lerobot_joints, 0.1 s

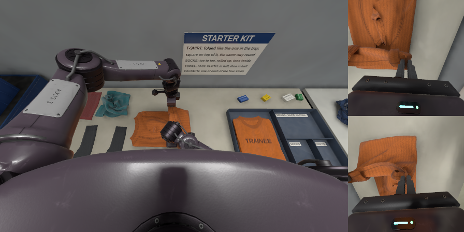R joints 3 18 -61 118 9 -97 -37, 303 14 177, 19 0 -98, -98 -1 -19, 4. L joints 84 8 -111 73 -65 -4 67, 519 16 179, 9 0 -100, 100 1 9, 7. Torso joints 930. Base. Head 0 63. Camera 119 4 801, 45 0 -89, 0 -100 0
{"right_j1.pos": 2.6, "right_j2.pos": 18.4, "right_j3.pos": -61.1, "right_j4.pos": 117.8, "right_j5.pos": 9.1, "right_j6.pos": -97.4, "right_j7.pos": -37.0, "right_grip.pos": 4, "left_j1.pos": 84.2, "left_j2.pos": 7.9, "left_j3.pos": -111.3, "left_j4.pos": 73.0, "left_j5.pos": -64.9, "left_j6.pos": -4.3, "left_j7.pos": 66.6, "left_grip.pos": 7, "t1.pos": 930.4, "forward.pos": 0.0, "left.pos": 0.0, "turn_left.pos": 0.0, "pan.pos": -0.1, "tilt.pos": 63.0}

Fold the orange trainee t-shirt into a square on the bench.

{"right_j1.pos": 2.2, "right_j2.pos": 18.7, "right_j3.pos": -60.7, "right_j4.pos": 118.1, "right_j5.pos": 9.1, "right_j6.pos": -97.2, "right_j7.pos": -37.3, "right_grip.pos": 6, "left_j1.pos": 84.2, "left_j2.pos": 7.5, "left_j3.pos": -111.3, "left_j4.pos": 72.7, "left_j5.pos": -65.1, "left_j6.pos": -4.3, "left_j7.pos": 66.8, "left_grip.pos": 6, "t1.pos": 930.4, "forward.pos": 0.0, "left.pos": 32.7, "turn_left.pos": 0.0, "pan.pos": 0.0, "tilt.pos": 63.0}
